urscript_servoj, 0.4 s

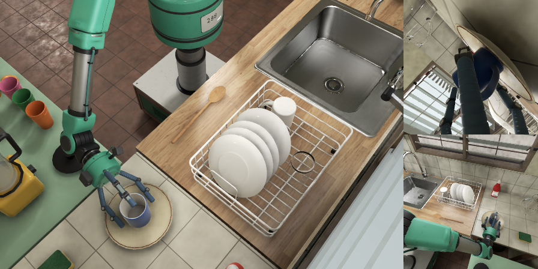R joints 73 50 29 64 104 69 -53, 573 -830 71, 99 -10 -14, -14 1 -99, 115. Torso joints 157. Camera 965 -937 1075, -36 36 -86, 75 66 -3
servoj([1.2661, 0.8671, 0.5005, 1.1106, 1.8149, 1.2127, -0.9238])
rq_move(25)
set_torso([0.157])

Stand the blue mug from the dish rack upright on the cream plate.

servoj([1.3286, 0.7418, 0.5065, 1.2079, 1.7020, 1.1930, -0.8782])
rq_move(0)
